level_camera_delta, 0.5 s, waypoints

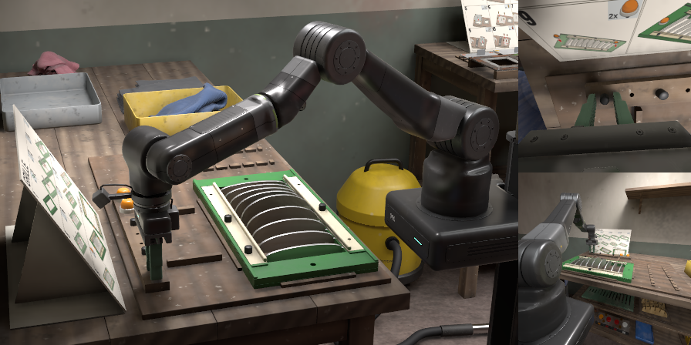R -185 721 1376, -1 100 0, -29 -1 96, 27. Base. Camera 1625, 0 36 93, 100 0 0

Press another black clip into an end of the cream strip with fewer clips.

R500493500500500500473 B500500500
